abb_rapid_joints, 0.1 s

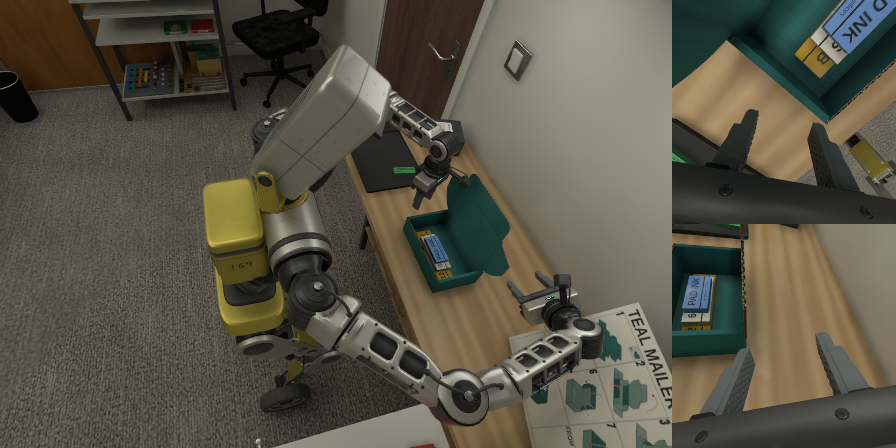R joints 80 50 -77 61 137 -70 -99, 584 -237 152, 21 82 -53, 94 -2 35, 60. L joints 97 27 -94 93 96 -89 3, 462 88 110, 0 -1 -100, -88 -47 0, 49. Torso joints 366. Base. Camera -23 -491 919, 21 55 -81, 96 -27 7
T_ROB_R: MoveAbsJ [80.0,50.4,-77.2,61.4,136.9,-69.9,-99.3], vmax, fine, tool0;
T_ROB_R: g_MoveTo 59.6;
T_ROB_L: MoveAbsJ [96.9,27.5,-93.8,92.7,96.1,-88.8,3.2], vmax, fine, tool0;
T_ROB_L: g_MoveTo 48.7;
Set_torso [366.5];
Set_base [0.0,0.0,0.0];

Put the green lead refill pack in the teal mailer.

T_ROB_R: MoveAbsJ [80.2,50.4,-77.2,61.5,136.8,-70.0,-99.1], vmax, fine, tool0;
T_ROB_L: MoveAbsJ [97.6,34.4,-94.6,95.7,96.3,-89.2,8.2], vmax, fine, tool0;
T_ROB_L: g_MoveTo 45.7;
Set_torso [365.2];
Set_base [0.0,0.1,0.0];
